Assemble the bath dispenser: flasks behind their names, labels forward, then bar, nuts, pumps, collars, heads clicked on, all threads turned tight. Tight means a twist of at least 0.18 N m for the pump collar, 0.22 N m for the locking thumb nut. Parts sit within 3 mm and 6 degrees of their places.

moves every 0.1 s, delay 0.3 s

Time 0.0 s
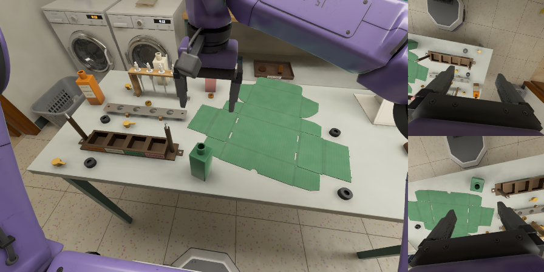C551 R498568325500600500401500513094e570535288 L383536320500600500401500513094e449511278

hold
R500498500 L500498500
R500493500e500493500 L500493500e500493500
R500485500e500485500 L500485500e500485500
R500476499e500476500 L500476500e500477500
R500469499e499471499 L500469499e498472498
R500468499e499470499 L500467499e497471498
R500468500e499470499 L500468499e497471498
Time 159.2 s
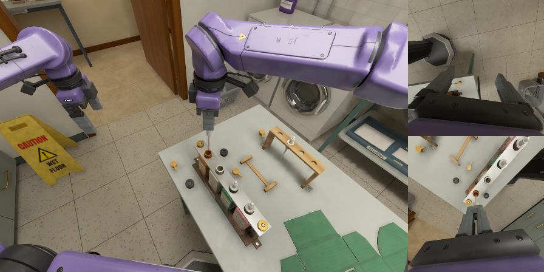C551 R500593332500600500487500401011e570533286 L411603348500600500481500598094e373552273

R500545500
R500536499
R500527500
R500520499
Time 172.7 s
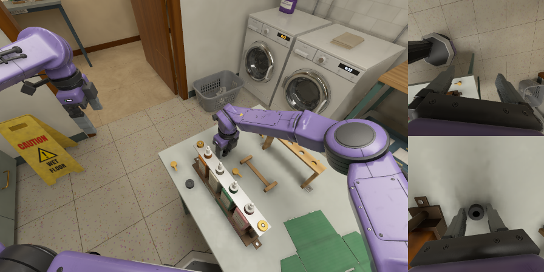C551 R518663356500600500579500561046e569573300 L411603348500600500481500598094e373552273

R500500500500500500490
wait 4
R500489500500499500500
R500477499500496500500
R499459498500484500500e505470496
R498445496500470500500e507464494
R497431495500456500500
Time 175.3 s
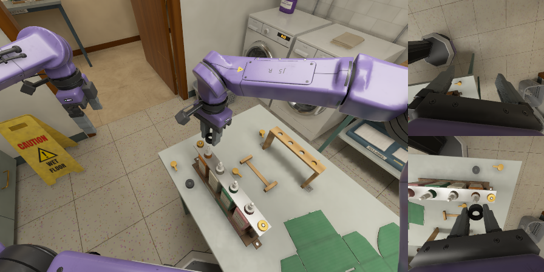C551 R502609334500600499428500569032e572540291 L411603348500600500481500598094e373552273

R494523494
R496525496501500499500
R498525498
R500522499501496500500
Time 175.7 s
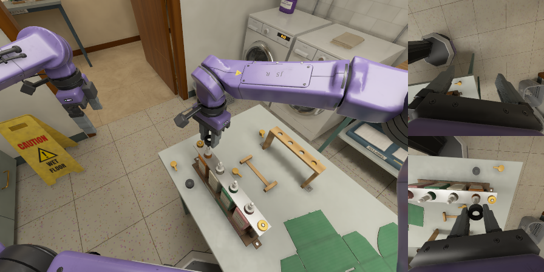C551 R501612333499600499428500570032e572541291 L411603348500600500481500598094e373552273

R500517500500475500500
R501513500500455500500
R500507500500457500500
R500503500500473500500
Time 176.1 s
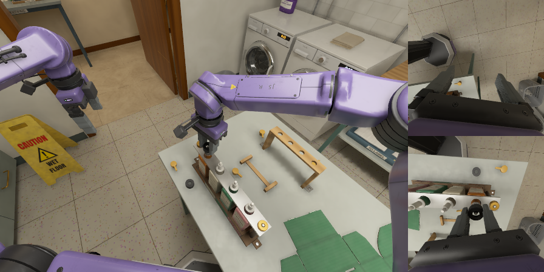C551 R500619332500600500428500569032e571544293 L411603348500600500481500598094e373552273

hold
hold
hold
hold
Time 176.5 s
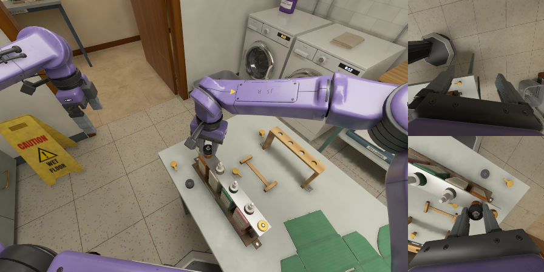C551 R500623332500600500406500533032e571546294 L411603348500600500481500598094e373552273

R501502500
R501503499500496500500
R501506499500477500500e500500500
R501507500500454500500e499501501
R500506500500436500500e499501501
R500504500500432500500e500502501
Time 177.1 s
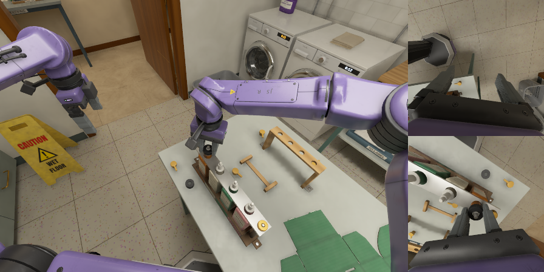C551 R500623332500600500405500531032e571546294 L411603348500600500481500598094e373552273

R500502500500449500500e500501500
hold
hold
R500500500
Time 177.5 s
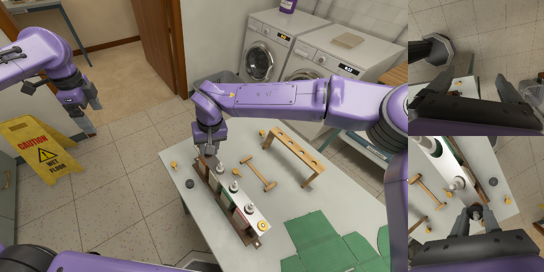C551 R500625332500600500404500472032e571547294 L411603348500600500481500598094e373552273

hold
R500500500500500500500
R500501500
R500503500
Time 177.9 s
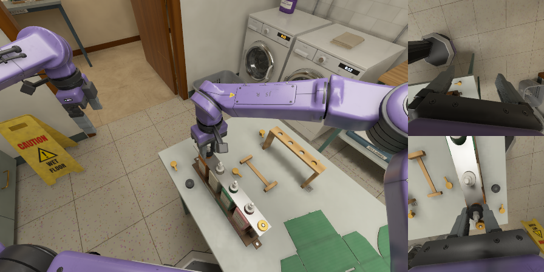C551 R500625332500600500414500450032e571547294 L411603348500600500481500598094e373552273

hold
hold
R501501499500512500500
R501501499500535500500
R500500500500556500500
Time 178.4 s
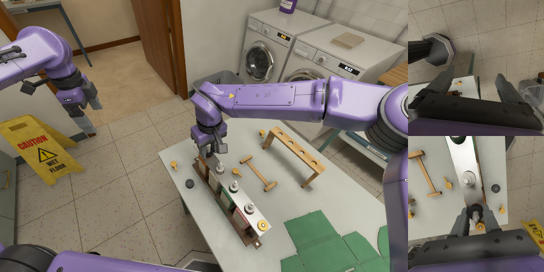C551 R500626332500600500414500450032e571547294 L411603348500600500481500598094e373552273

R500501500500569500500
R500501500500573500500
R500501500500574500500
R500501500500574500500
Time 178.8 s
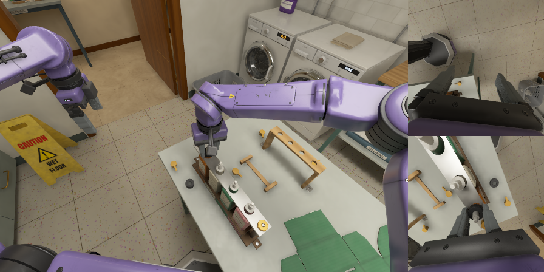C551 R500626332500600500401500487032e571547294 L411603348500600500481500598094e373552273

R500501500500574500500e499497499
R500501500500574500500
R500501500500574500500
R501501500500574500500
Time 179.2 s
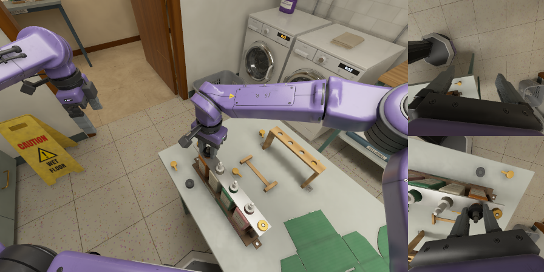C551 R500626332500600500417500556032e571548295 L411603348500600500481500598094e373552273

R501501500500574500500
R501501500500574500500
R501501500500574500500
R501501500500574500500
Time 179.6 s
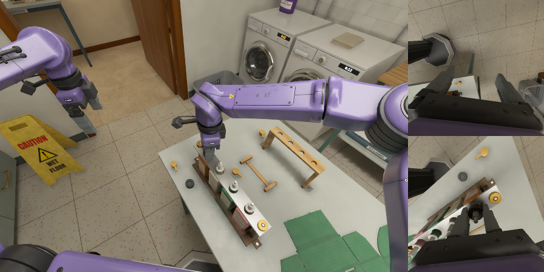C551 R500626332500600500497500600032e571547294 L411603348500600500481500598094e373552273

R500501500500574500500
R500501500500574500500
R500501500500573500500e497496499
R501501500500573500500
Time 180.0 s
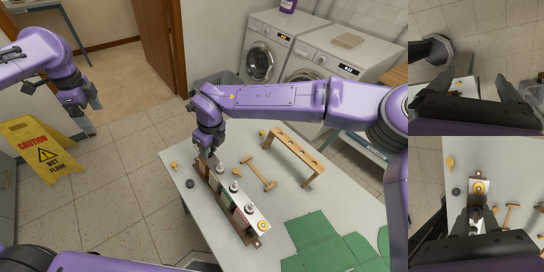C551 R500626332500600500565500576032e571547294 L411603348500600500481500598094e373552273

R501501500500574500500
R501501500500574500500
R501501500499574500500
R501501500499574500500
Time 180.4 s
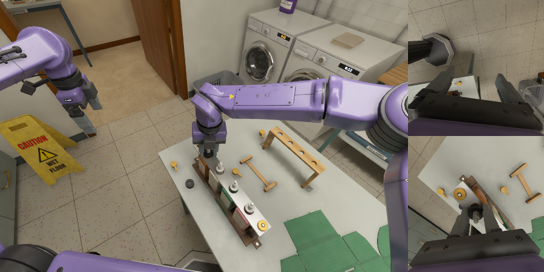C551 R500626332500600500600500492032e571547294 L411603348500600500481500598094e373552273

R501501500499574500500
R500501500500574500500
R500501500500574500500
R500501500500574500500
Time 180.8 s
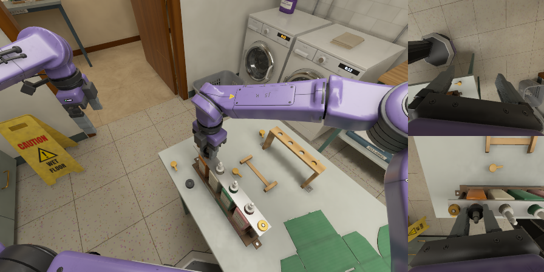C551 R500627332500600500561500421032e571546294 L411603348500600500481500598094e373552273

R501501500500574500500
R501501500500562500500
R501501500500539500500
R501500500500518500500
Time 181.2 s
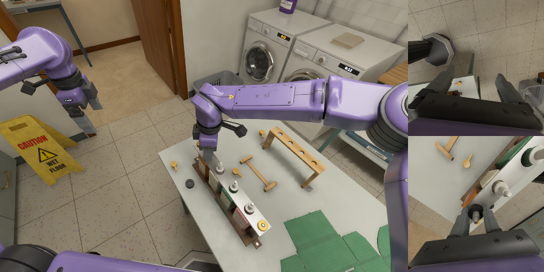C551 R500627332500600500481500402032e571546294 L411603348500600500481500598094e373552273

hold
hold
hold
R500500500500500500510
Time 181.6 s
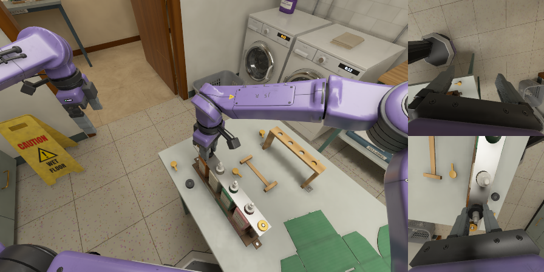C551 R500627332500600500441500419032e571546294 L411603348500600500481500598094e373552273

hold
hold
hold
R500500500500496500500
R500500500500477500500
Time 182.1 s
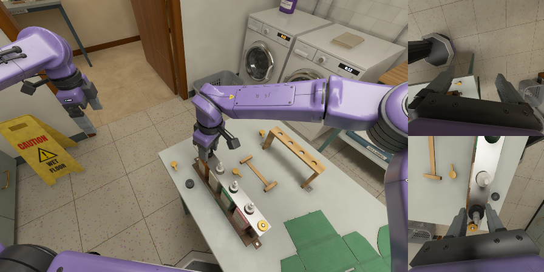C551 R500627332500600500440500420042e571546294 L411603348500600500481500598094e373552273

R500500500500454500500
R500500500500437500500
R500500500500429500500e498499500
R500500500500427500500
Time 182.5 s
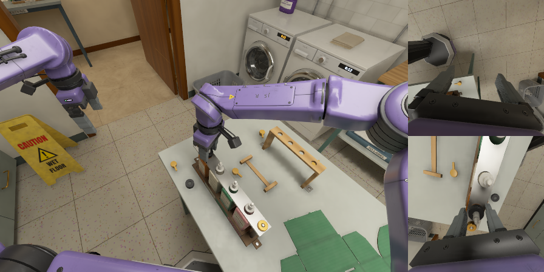C551 R500627332500600500445500416042e571546294 L411603348500600500481500598094e373552273

R500500499500427500500
R500500499500427500500
R501500500500427500500
R501500500501427500500
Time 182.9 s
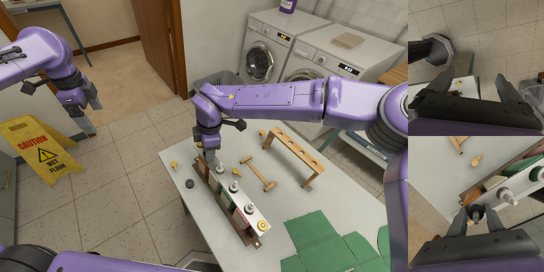C551 R500627332500600500527500404042e570546294 L411603348500600500481500598094e373552273

R501500500501427500500
R500500500500427500500
R500500500500427500500
R500499500500427500500
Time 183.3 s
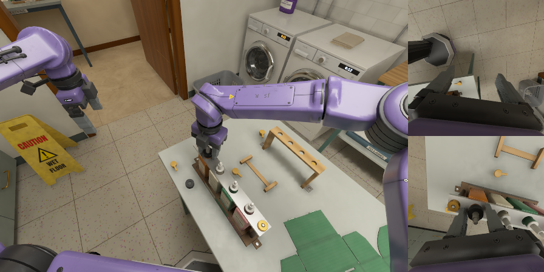C551 R500627332500600500589500455042e571547294 L411603348500600500481500598094e373552273

R500499500500427500500
R500499500500427500500
R500500500500427500500
R500500500500426500500
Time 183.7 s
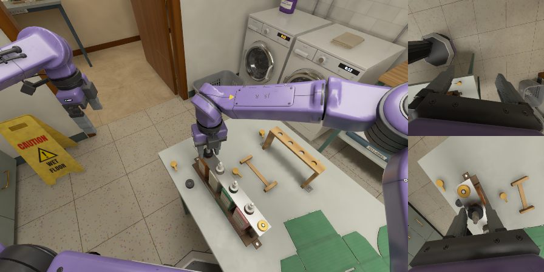C551 R500627332500600500594500535042e571547294 L411603348500600500481500598094e373552273

R500500500500430500500
R500500500500450500500
R500500499500473500460
R500500499500490500460
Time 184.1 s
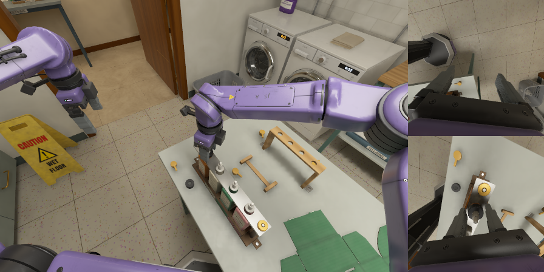C551 R500627332500600500537500593042e571548295 L411603348500600500481500598094e373552273

R500500499500498500468
R500500500e499497499
R500500500500504501500
R500500500500522501500
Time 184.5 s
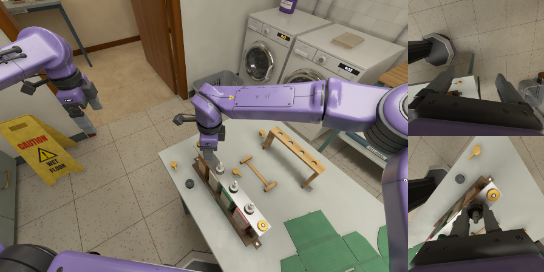C551 R500627332500600500503500600032e571548295 L411603348500600500481500598094e373552273

R501500500500544500500
R500500500500562500500
R500500500500569500500
R500501500500571500500
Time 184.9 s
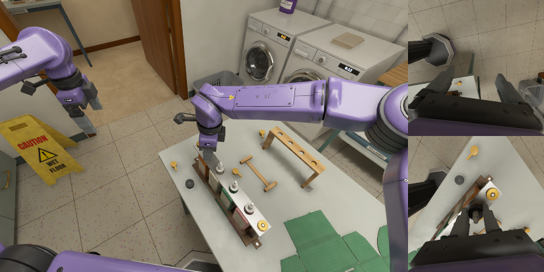C551 R500627332500600500515500599032e571547294 L411603348500600500481500598094e373552273

R500500500500571500500
R500500500500571500500e499498499
R500500500500571500500
R500500500500571500500
